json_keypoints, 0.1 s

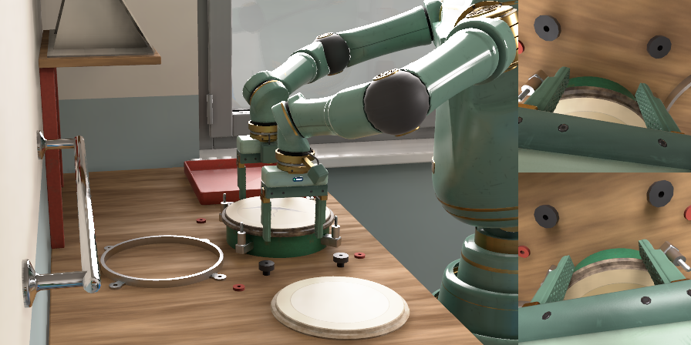R 497 63 57, 0 -1 -100, -94 -35 0, 84. L 418 281 56, 1 0 -100, 94 35 1, 85. Base. Camera 278 1728 583, 13 -95 -28, -99 -14 0
{"right": {"points": [497.7, 63.5, 177.0, 546.0, 80.7, 56.8, 448.7, 44.8, 57.3]}, "left": {"points": [416.5, 281.0, 175.9, 467.3, 299.3, 56.5, 368.5, 262.7, 55.4]}, "base": [0.0, 0.0, 0.000]}

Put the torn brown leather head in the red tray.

{"right": {"points": [496.0, 68.6, 176.9, 544.5, 85.8, 56.7, 447.2, 49.9, 57.1]}, "left": {"points": [418.5, 275.5, 176.4, 469.3, 293.8, 57.0, 370.5, 257.1, 55.8]}}
